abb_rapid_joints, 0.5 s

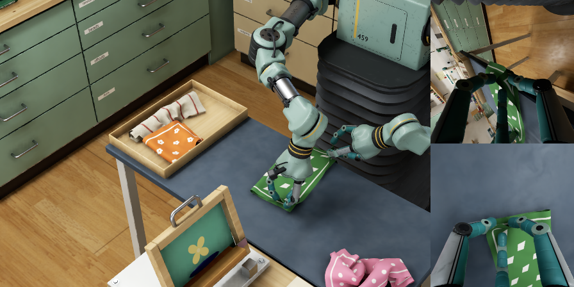R joints 90 -6 -101 61 -129 96 -16, 599 69 25, 24 -9 -97, -55 -83 -6, 25, tips 0 -20 147, 18 10 146, -18 10 147. L joints 25 43 -35 134 -128 80 153, 358 59 25, 11 -78 -62, -37 54 -75, 25, tips 0 20 147, 18 -10 147, -18 -10 147. Torso joints 303. Base. Camera 1591 826 1324, -53 -53 -66, -68 73 -5
T_ROB_R: MoveAbsJ [89.6,-5.6,-100.6,61.2,-129.4,95.8,-16.2], vmax, fine, tool0;
T_ROB_R: g_MoveTo 25.2;
T_ROB_R: Set_thumb [0.0,-20.4,147.1];
T_ROB_R: Set_index [17.8,10.3,146.4];
T_ROB_R: Set_middle [-18.1,10.5,146.6];
T_ROB_L: MoveAbsJ [24.7,42.6,-35.4,133.6,-128.4,80.4,153.2], vmax, fine, tool0;
T_ROB_L: g_MoveTo 25.2;
T_ROB_L: Set_thumb [0.0,20.5,146.6];
T_ROB_L: Set_index [18.0,-10.2,146.8];
T_ROB_L: Set_middle [-18.1,-10.1,146.8];
Set_torso [302.8];
Set_base [0.0,0.0,0.0];

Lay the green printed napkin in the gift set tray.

T_ROB_R: MoveAbsJ [90.2,-7.7,-100.4,58.3,-128.6,96.3,-17.5], vmax, fine, tool0;
T_ROB_R: g_MoveTo 28.0;
T_ROB_R: Set_thumb [0.0,-22.4,146.1];
T_ROB_R: Set_index [18.2,10.4,146.5];
T_ROB_R: Set_middle [-18.5,10.4,146.9];
T_ROB_L: MoveAbsJ [23.4,45.2,-33.1,134.0,-125.3,79.7,151.6], vmax, fine, tool0;
T_ROB_L: g_MoveTo 28.3;
T_ROB_L: Set_thumb [0.0,22.5,146.6];
T_ROB_L: Set_index [18.1,-10.5,147.0];
T_ROB_L: Set_middle [-19.1,-11.1,146.8];
Set_base [0.0,0.1,0.0];
